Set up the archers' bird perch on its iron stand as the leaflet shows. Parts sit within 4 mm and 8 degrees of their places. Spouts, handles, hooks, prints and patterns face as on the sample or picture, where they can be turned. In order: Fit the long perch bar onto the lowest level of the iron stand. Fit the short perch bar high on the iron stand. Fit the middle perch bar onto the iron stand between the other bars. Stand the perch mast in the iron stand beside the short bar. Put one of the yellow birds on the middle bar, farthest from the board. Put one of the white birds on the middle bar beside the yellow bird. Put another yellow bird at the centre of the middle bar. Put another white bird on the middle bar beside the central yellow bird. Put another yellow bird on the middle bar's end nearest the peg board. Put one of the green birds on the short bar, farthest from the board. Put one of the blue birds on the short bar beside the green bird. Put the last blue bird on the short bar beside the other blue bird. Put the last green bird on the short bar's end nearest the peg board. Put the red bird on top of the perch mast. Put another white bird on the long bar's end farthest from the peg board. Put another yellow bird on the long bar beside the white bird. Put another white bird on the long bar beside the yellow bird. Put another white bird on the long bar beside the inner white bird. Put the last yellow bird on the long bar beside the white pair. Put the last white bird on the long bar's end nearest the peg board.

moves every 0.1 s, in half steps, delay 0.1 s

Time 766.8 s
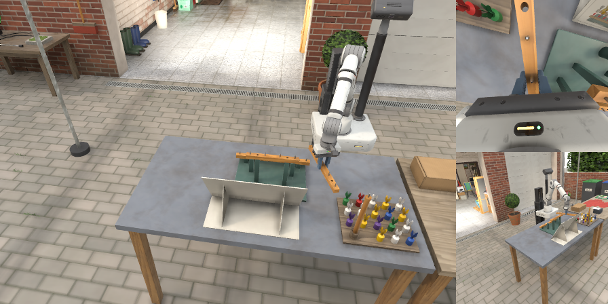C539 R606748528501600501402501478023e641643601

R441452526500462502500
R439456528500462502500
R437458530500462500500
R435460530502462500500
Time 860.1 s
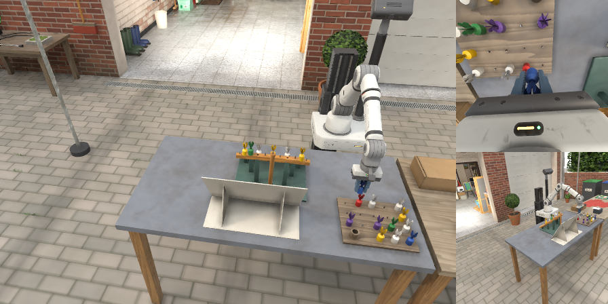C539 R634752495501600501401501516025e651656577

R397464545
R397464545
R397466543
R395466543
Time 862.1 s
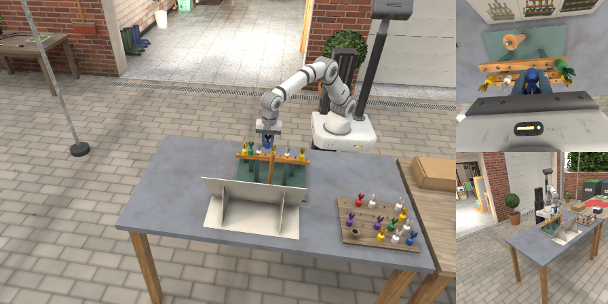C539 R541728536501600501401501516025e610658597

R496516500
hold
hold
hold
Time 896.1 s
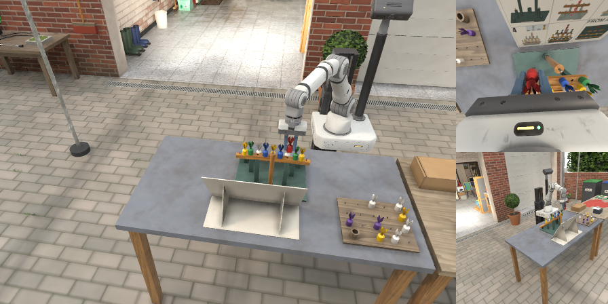C539 R558711515499599488401501516025e620655593

R422482517
R448512510
R476524505
R490520502
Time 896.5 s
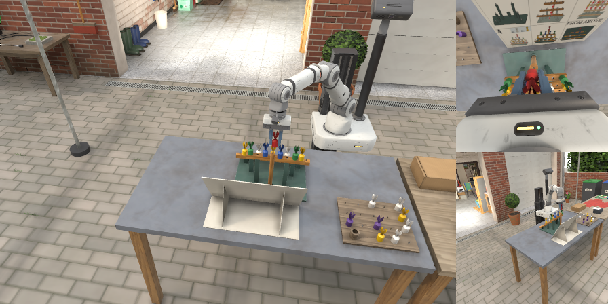C539 R547711518499599488401501516025e612661591

R498510500
hold
hold
hold
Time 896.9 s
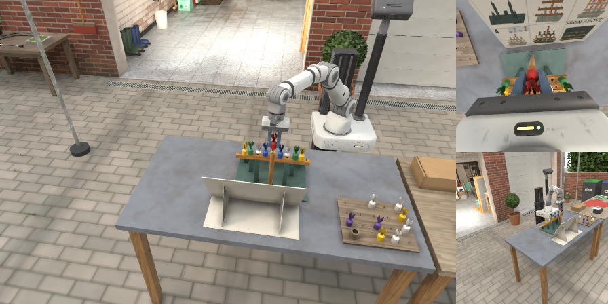C539 R546712518499599488401501516025e612661591

hold
hold
R502500500
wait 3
R502514500
R502530500502502500500
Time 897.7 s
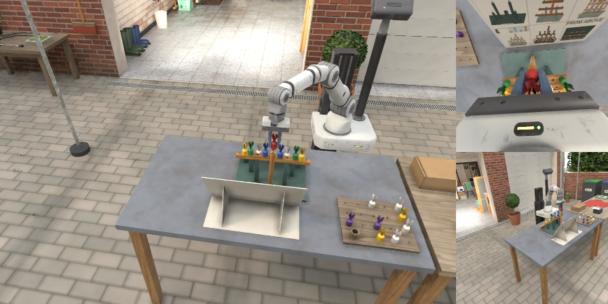C539 R547713517499599488401501516025e612661591

R502536500
R500532500
R500526502
R500520502
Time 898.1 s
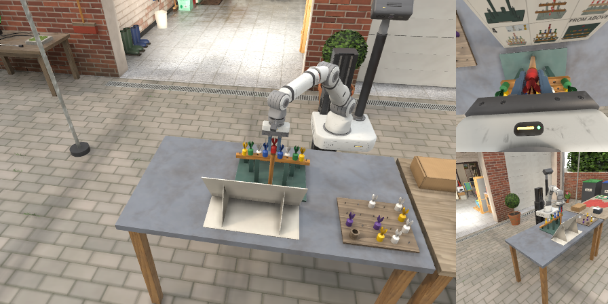C539 R547720518499599489401501517025e613661591

R500512500
hold
hold
R500502500500500500517
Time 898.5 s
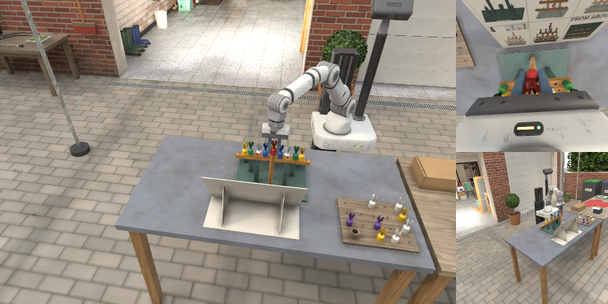C539 R547721518499599489401501517025e613661591

hold
hold
hold
hold
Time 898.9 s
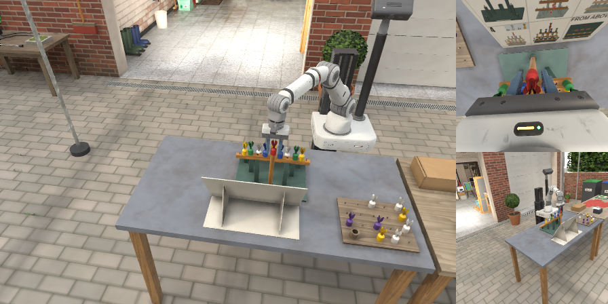C539 R547722518499599489401501517042e613661591

hold
R500498500
R500494502
R500482502
R500462502
R500434500
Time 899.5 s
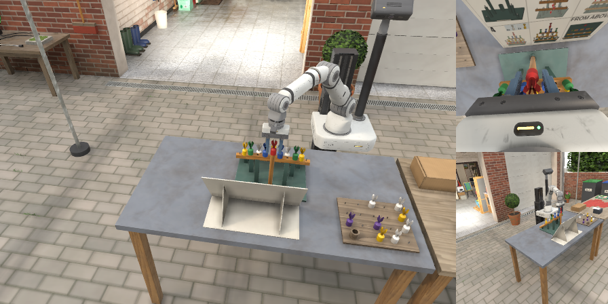C539 R547719518499599489401501517042e613661591

R502404500
R514390498
R534392493502500500500
R564418488
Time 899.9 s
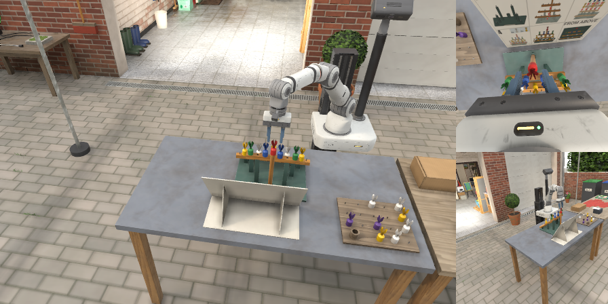C539 R548701517499599489401501517042e612662589

R591456481504500500500
R609492480
R615518478504500500500
R611536480
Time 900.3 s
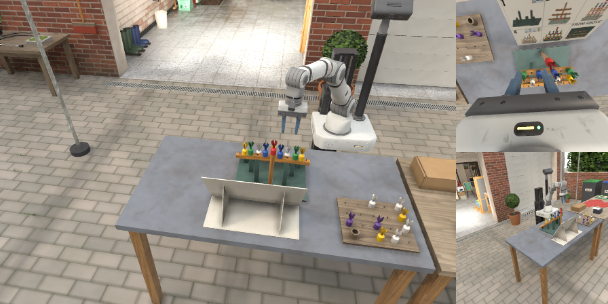C539 R566693513498600491402500517042e625654592

R609546480502498498500
R607552481502498498500
R605554479504500498500
R603554479
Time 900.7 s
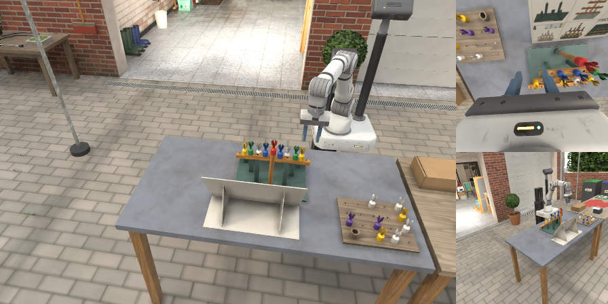C539 R588702509499600493401500517042e636647595

R603552481502500500500
R603552483502498500500
R605554481
R605554479504500498500
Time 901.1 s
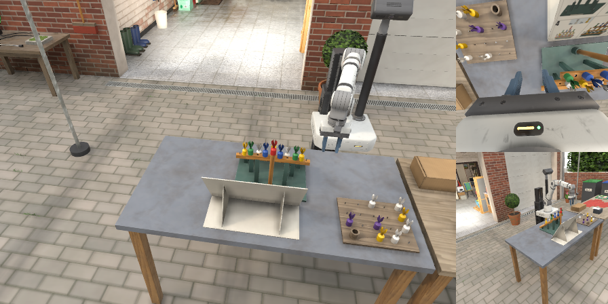C539 R609713505499600495401500516042e644645595

R605554481
R605554481504500498500
R603554481
R603556481
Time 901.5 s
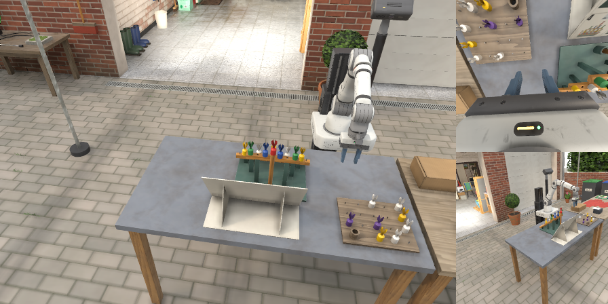C539 R630724501499600498401500517042e651646591

R601560481502500500500
R597566481504498498500
R591572481
R582582485502500498500
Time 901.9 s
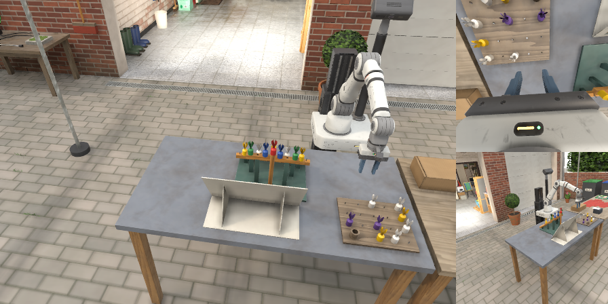C539 R652739496500600500401500516042e658650585

R568590488502500500500
R546590491
R524580495
R508558500
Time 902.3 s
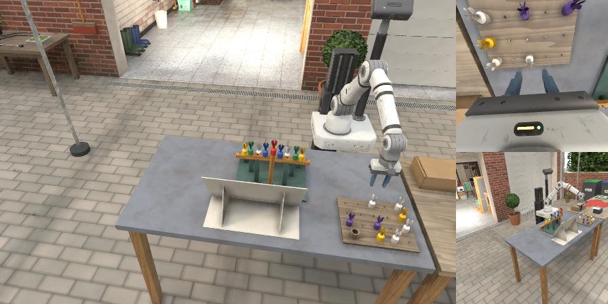C539 R662754494500600501401499516042e662655577

R502534502
R500516500
R498506500
hold
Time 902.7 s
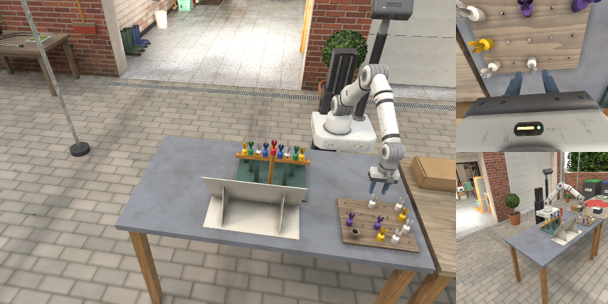C539 R663761494500600501401500516042e662657576

hold
hold
R500526502
R500556502
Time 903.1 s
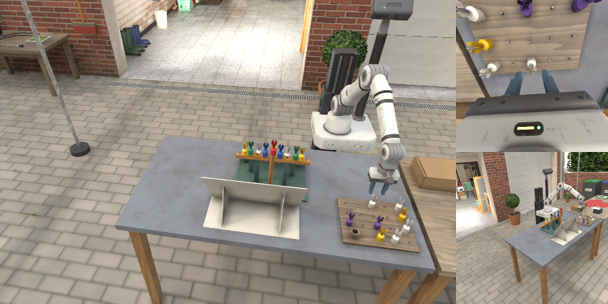C539 R662764495500600501401500516042e662657575

R500582500
R500586498
R500572502
R500552502
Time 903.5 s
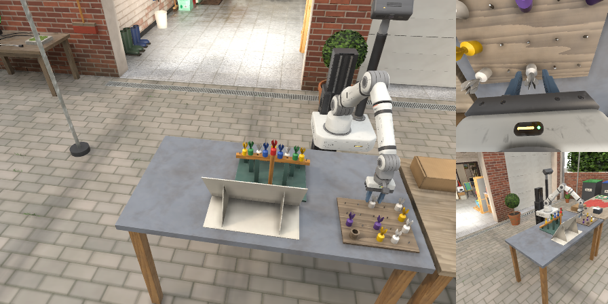C539 R662779494500600501401500516042e662664569

R500524500
R500508500
hold
hold
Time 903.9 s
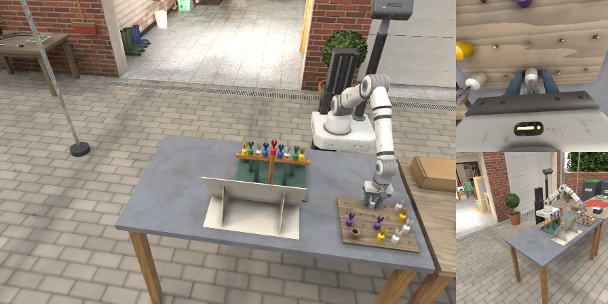C539 R662782495500600501401500516042e662665568

hold
R500500500500500500478
hold
hold
hold
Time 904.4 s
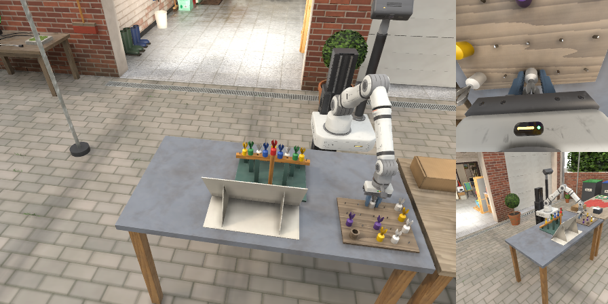C539 R662782495500600501401500516026e662665568

hold
hold
R500498500500500500492
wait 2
R500496500
R500488500
R500466500
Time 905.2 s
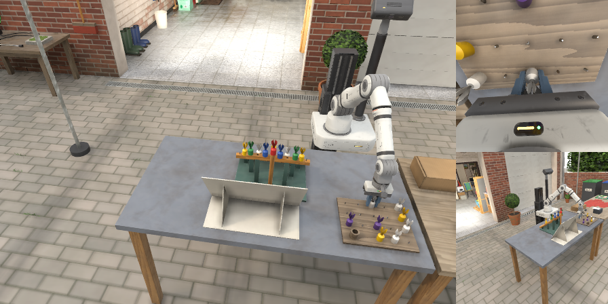C539 R663781494500600501401500516025e662665568

R500440502
R498410502
R494392504
R478386511
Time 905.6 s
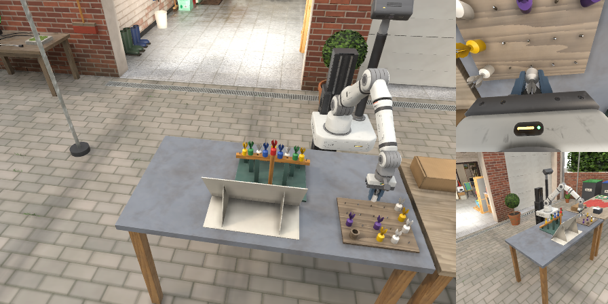C539 R662765495500600501401500516025e662658575

R459392521
R435406534
R419422545
R408442551
